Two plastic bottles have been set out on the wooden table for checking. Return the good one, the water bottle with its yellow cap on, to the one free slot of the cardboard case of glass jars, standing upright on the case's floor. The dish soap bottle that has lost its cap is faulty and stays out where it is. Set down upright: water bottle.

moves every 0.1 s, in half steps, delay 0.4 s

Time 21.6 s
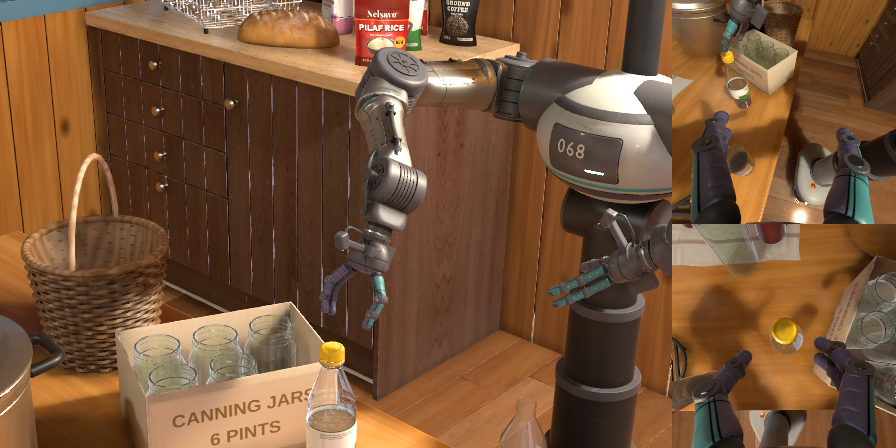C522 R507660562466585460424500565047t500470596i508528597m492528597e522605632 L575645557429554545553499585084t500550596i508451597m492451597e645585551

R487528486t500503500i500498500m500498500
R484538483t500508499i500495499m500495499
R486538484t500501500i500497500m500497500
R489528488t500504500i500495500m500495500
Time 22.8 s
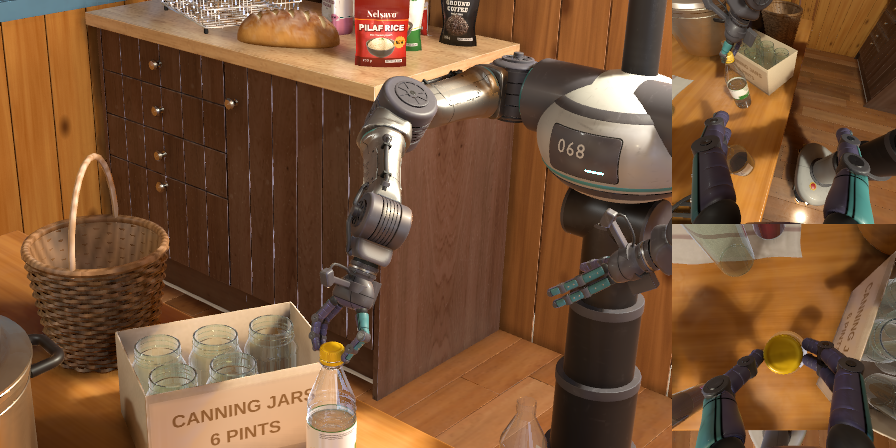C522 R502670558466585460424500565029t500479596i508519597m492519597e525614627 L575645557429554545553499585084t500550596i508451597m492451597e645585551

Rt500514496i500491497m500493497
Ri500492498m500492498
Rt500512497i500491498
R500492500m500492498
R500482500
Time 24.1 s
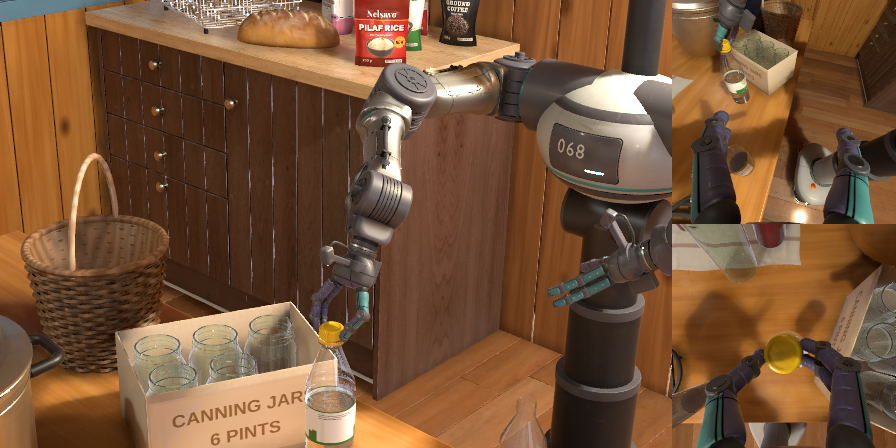C522 R502661558466585460424500565026t500481596i508518597m492518596e525608628 L575645557429554545553499585084t500550596i508451597m492451597e645585551

R484424543
R478440554
R474458563
R471474573
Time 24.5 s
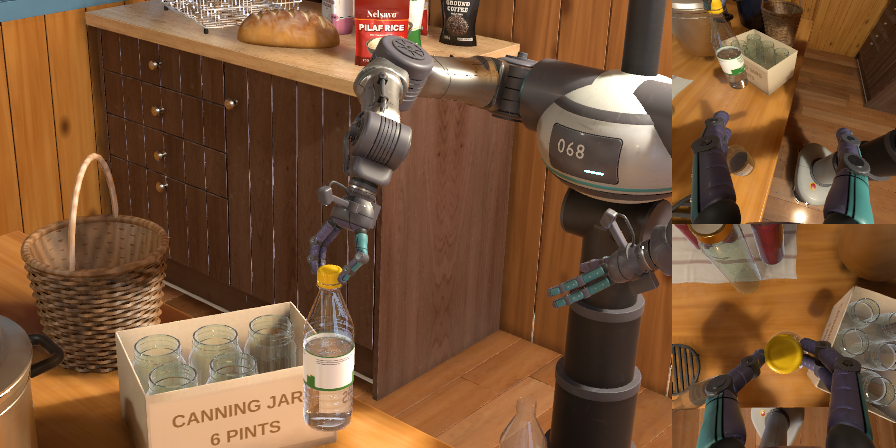C522 R501641560466585460424500565026t500481596i508518597m492518596e524599633 L575645557429554545553499585084t500550596i508451597m492451597e645585551

R471488573500502500500e476500570
R474500570
R477510560
R482514549
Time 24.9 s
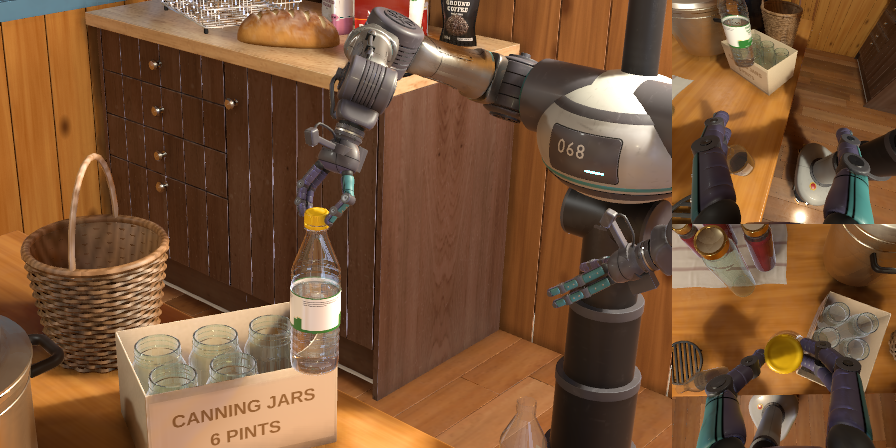C522 R497628572466585460424500565026t500481596i508518597m492518596e520592644 L575645557429554545553499585084t500550596i508451597m492451597e645585551

R488512536501500498500
R491510524
R494506515
hold
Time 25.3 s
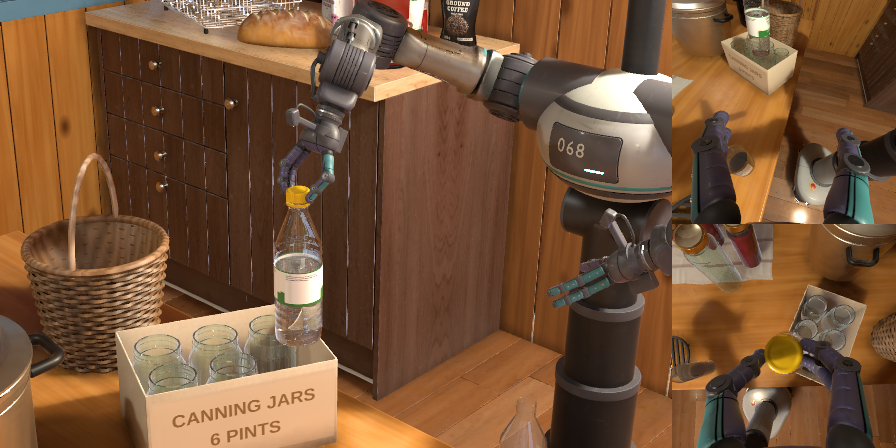C522 R491628585465585460425500566026t500481596i508518597m492518596e516593659 L575645557429554545553499585084t500550596i508451597m492451597e645585551

hold
hold
hold
hold
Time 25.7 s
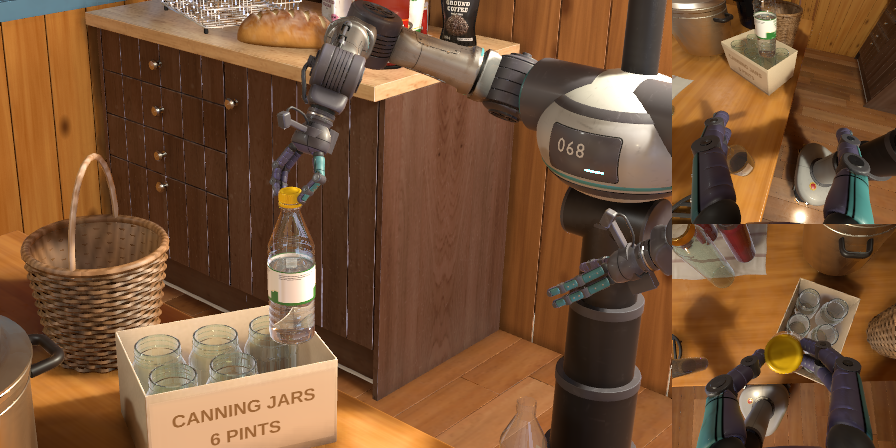C522 R488631593466585460425501566026t500481596i508518597m492518596e515594664 L575645557429554545553499585084t500550596i508451597m492451597e645585551

hold
hold
hold
hold
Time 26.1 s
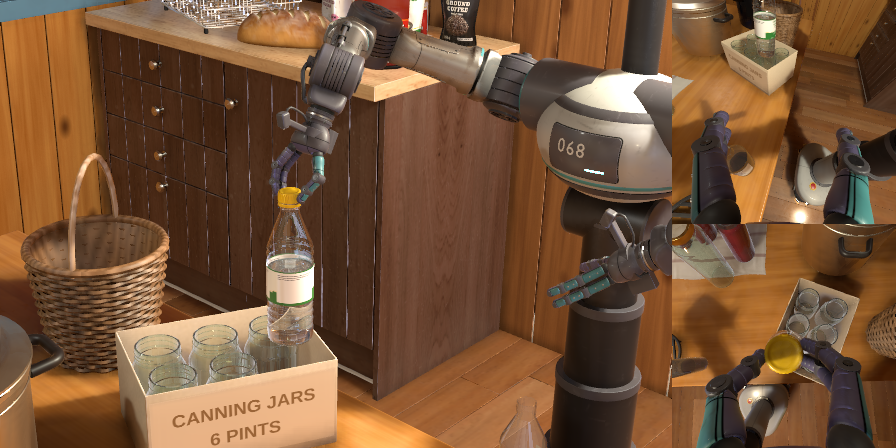C522 R488631593466585460425501566026t500481596i508518597m492518596e515594664 L575645557429554545553499585084t500550596i508451597m492451597e645585551

hold
hold
hold
hold
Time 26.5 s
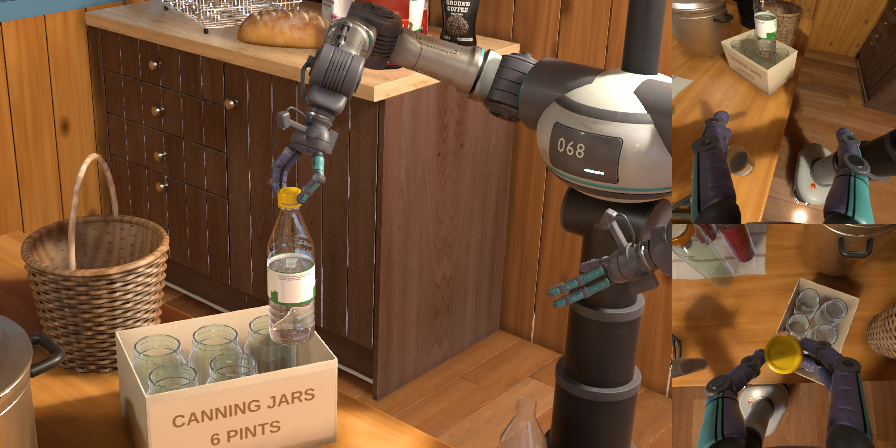C522 R488631593466585460425500566026t500481596i508518597m492518596e515594664 L575645557429554545553499585084t500550596i508451597m492451597e645585551

hold
hold
hold
hold
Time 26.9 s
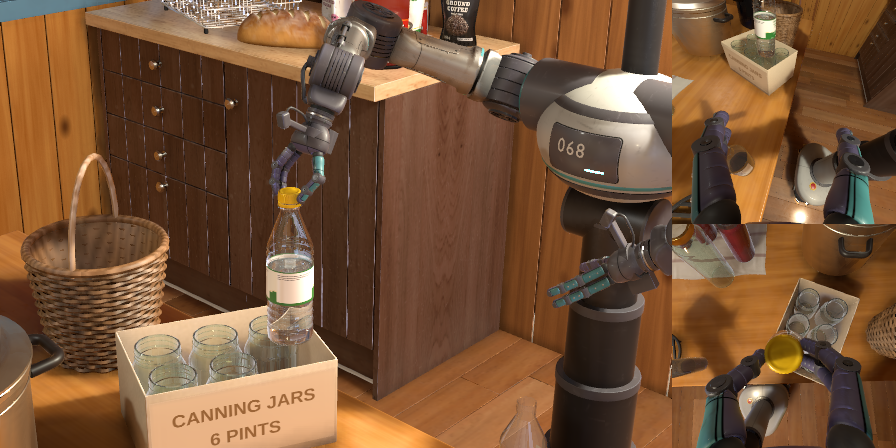C522 R488631593466585460425500566026t500481596i508518597m492518596e515594664 L575645557429554545553499585084t500550596i508451597m492451597e645585551

hold
hold
R502516501
R501536502
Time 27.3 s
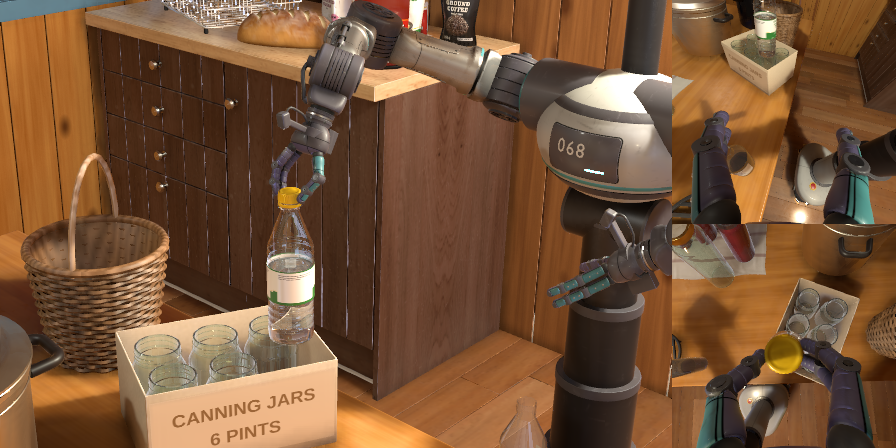C522 R488631593466585460425500566026t500481596i508518597m492518596e515594664 L575645557429554545553499585084t500550596i508451597m492451597e645585551

R501558502
R502574501e490534497
R502584501
R502584501
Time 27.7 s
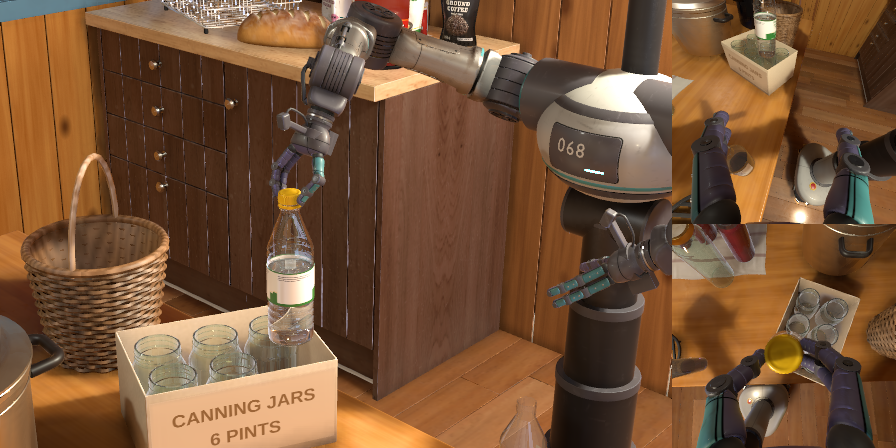C522 R488632593466585461425500566026t500481596i508518597m492518596e515595664 L575645557429554545553499585084t500550596i508451597m492451597e645585551

R504580501
R504572501
R502554501
R500536500
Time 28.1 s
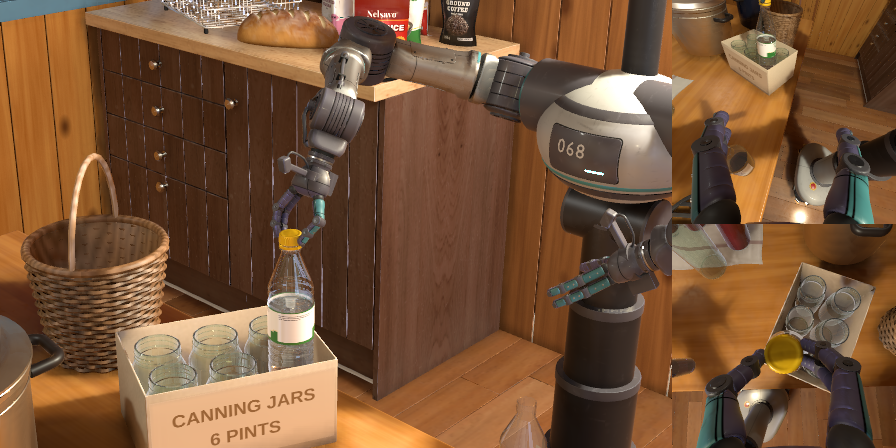C522 R488648593466585461425500566026t500481596i508518597m492518596e513601664 L575645557429554545553499585084t500550596i508451597m492451597e645585551

R500524500
R502518501
R501510502
Rt500511497i500490497
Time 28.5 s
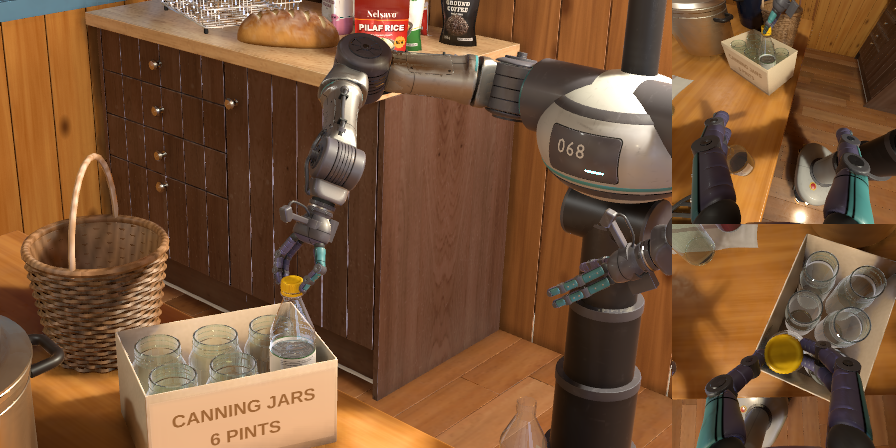C522 R489665593466585461425501566026t500481596i508518597m492518596e512607661 L575645557429554545553499585084t500550596i508451597m492451597e645585551

hold
hold
Rt500508498i500493498m500494499
Rt500503500i500497500m500498500
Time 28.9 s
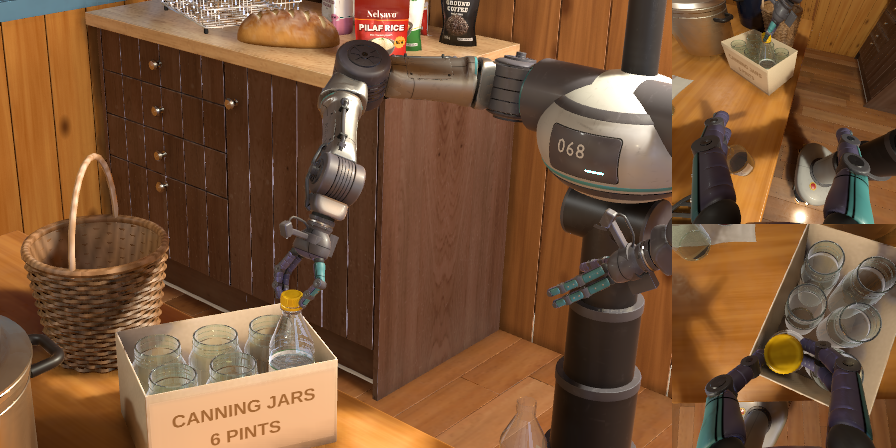C522 R489669593466585460425500566026t500481596i508518597m492518596e512609660 L575645557429554545553499585084t500550596i508451597m492451597e645585551

Rt500499500i500501500m500501500
hold
Ri500501500m500501500
R502496501t500499500i500501500m500501500
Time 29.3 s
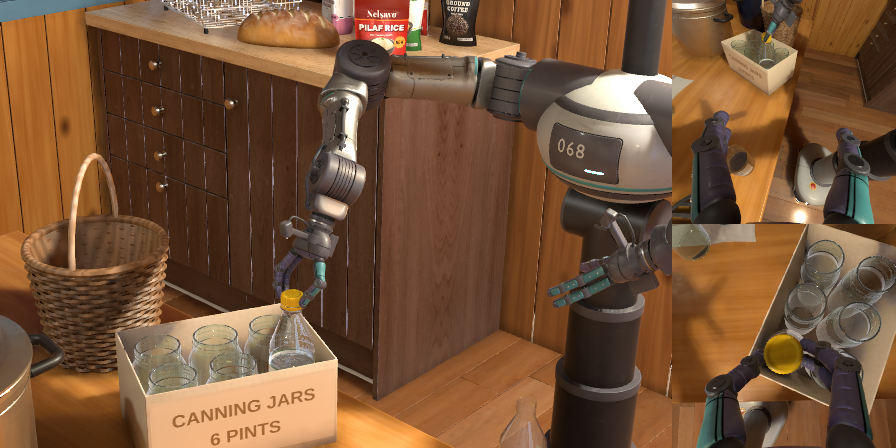C522 R489669593466585460425500566026t500481596i508518597m492517596e512609660 L575645557429554545553499585084t500550596i508451597m492451597e645585551

R507484506t500497500i500503500m500503500
R513470514t500493500i500507500m500507500
R519448522t500491500i500510500m500510500
R523432527t500489500i500511500m500512500
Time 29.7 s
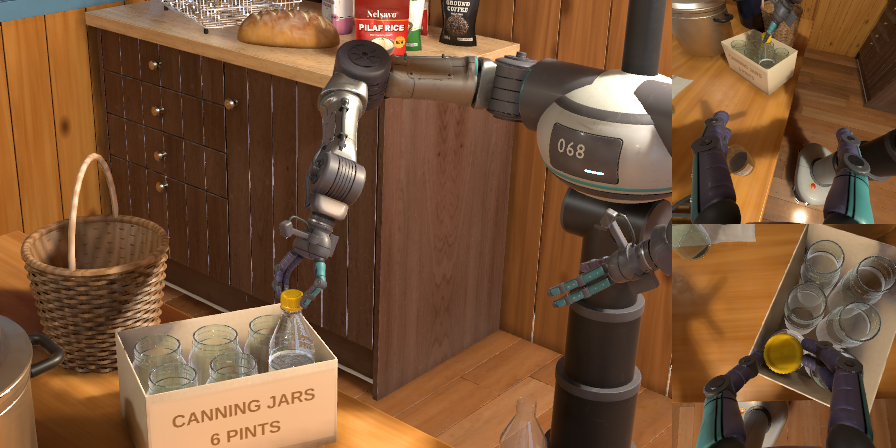C522 R489669593466585460425500566029t500479596i508519597m492519597e512609660 L575645557429554545553499585084t500550596i508451597m492451597e645585551

R525426530i500509500e505478547
R523426527m500506500
R517442521
R511462513
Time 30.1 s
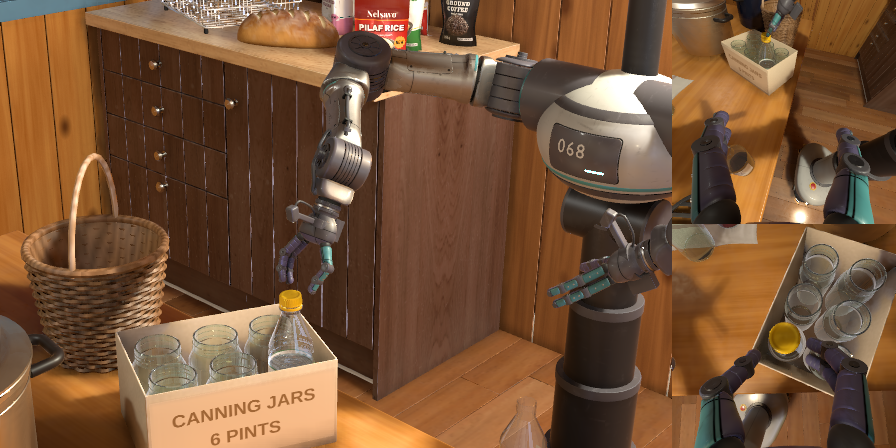C522 R491662596466585460425500566040t500474596i508525597m492524597e512605664 L575645557429554545553499585084t500550596i508451597m492451597e645585551

R507482506
hold
R500498500
hold
